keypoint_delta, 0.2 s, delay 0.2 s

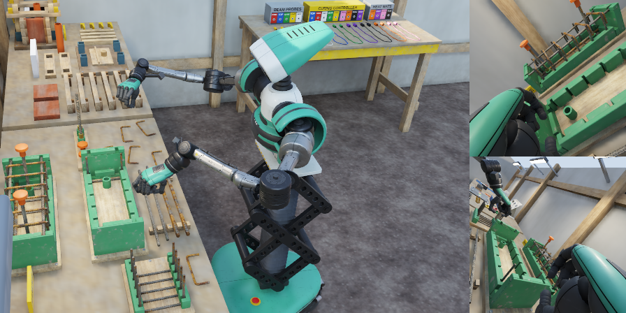R -362 1044 1889, -12 82 -56, -17 -57 -80, 9, tips 18 30 106, 18 64 108, 6 43 74, -10 40 66, -21 39 60. L -215 1106 1405, -17 98 -5, 94 18 29, 16, tips 17 -25 106, 17 -69 107, 7 -43 74, -10 -40 66, -21 -39 59. Base. Camera 1284, 4 55 83, 100 -7 0

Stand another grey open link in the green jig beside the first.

R500500500499497497501502504t500500500i500500500m500500500r500500500l500500500 L548500406505500500496499497t500500500i500500500m500499499r500500500l500500499 B500500500
